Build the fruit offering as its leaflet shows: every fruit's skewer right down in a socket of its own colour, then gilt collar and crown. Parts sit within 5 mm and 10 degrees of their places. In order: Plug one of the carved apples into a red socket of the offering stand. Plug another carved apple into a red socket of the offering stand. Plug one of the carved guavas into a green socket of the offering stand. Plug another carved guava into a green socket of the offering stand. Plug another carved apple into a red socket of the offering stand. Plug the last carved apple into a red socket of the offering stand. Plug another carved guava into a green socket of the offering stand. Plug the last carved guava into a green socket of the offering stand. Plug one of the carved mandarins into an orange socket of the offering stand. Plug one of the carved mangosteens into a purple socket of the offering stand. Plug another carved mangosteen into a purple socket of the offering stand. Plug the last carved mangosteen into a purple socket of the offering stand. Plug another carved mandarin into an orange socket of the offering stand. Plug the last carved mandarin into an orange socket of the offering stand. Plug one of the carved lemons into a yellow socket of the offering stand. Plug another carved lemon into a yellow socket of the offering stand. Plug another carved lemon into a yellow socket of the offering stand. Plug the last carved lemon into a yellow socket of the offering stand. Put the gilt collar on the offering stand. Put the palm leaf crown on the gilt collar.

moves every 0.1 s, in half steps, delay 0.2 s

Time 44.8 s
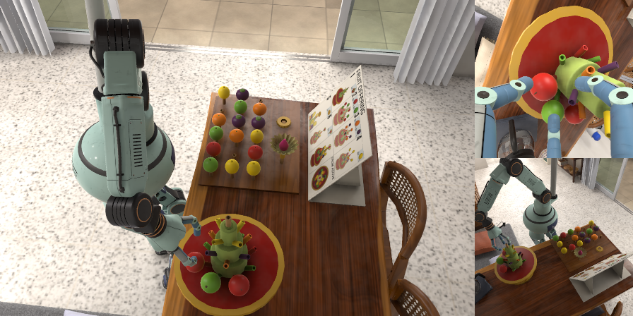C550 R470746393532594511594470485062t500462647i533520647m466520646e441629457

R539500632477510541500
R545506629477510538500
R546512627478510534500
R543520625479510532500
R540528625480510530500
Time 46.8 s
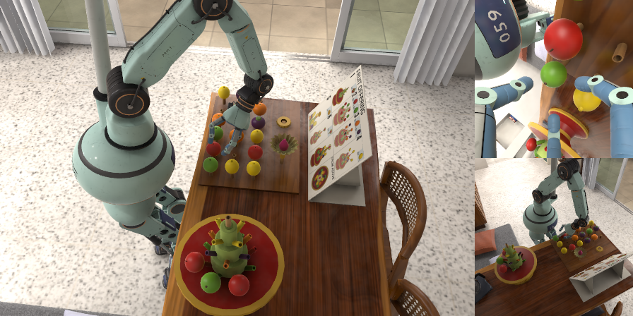C550 R487773494452577457586532461062t500462647i533520647m466520646e483645512

R492512494
R484524487
R477536481
R473542476
R475540477
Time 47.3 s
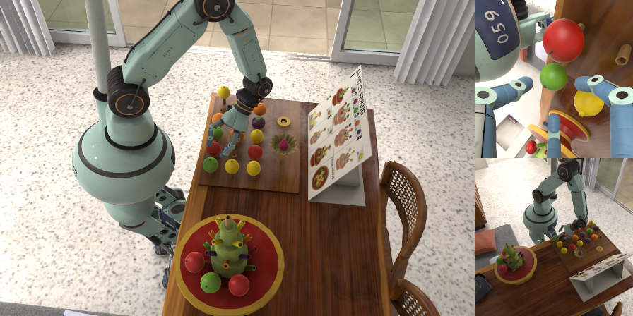C550 R485776492452577457586533461062t500462647i533520647m466520646e485648512

R478536480
R483528486
R486520489
hold
R498502499
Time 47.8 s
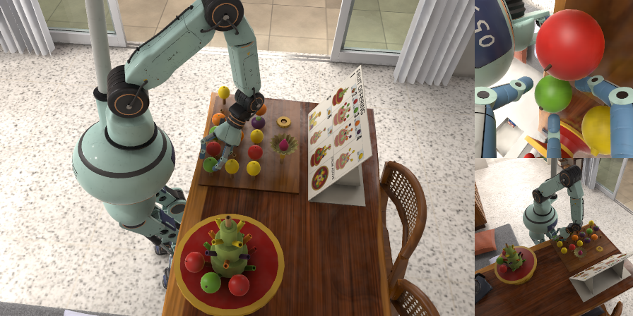C550 R479786487452576457586533461062t500462647i533520647m466520646e491653511

hold
hold
Rt500506500i491494500m510494501
hold
Rt500506500i495497500
Rt500506500i496498500
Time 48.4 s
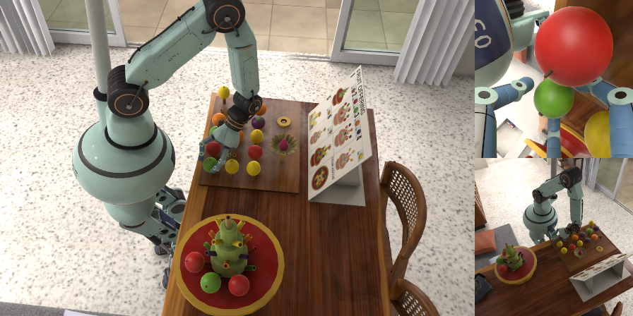C550 R478787486452577457586533461050t500466647i528516647m472516647e491653510

Rt500505498i494497497m506497497
Rt500511496i485492494m514492494
Rt500517493i478487489m522487489
hold
R500492500i479488490
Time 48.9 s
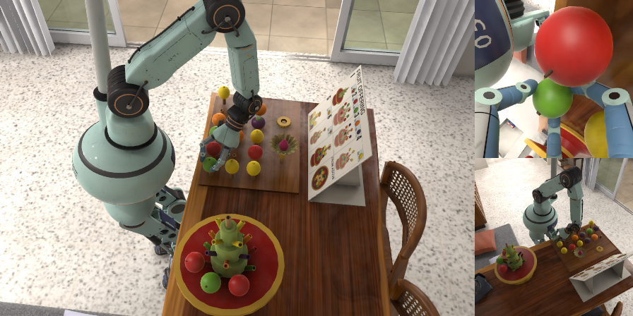C550 R478787486452577457586533461043t500469646i525514646m475515646e491653510

R500478500
R500456500
R500434497m521487490
R511424480503496503500
R531430453508490509500
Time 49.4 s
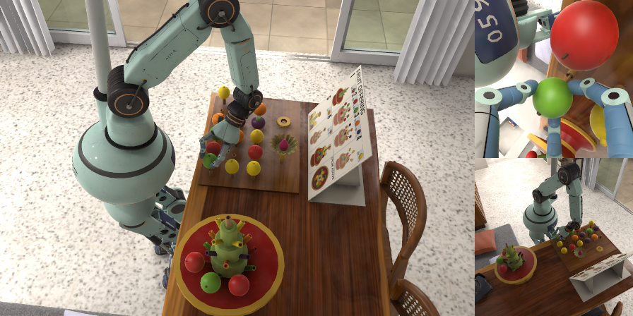C550 R478778486452577457586532461043t500470646i525514646m475515646e484646509

R549440427511484514500
R563448410516478518500
R568454400519476518500
R568460398517476517500
R568464393516476515500
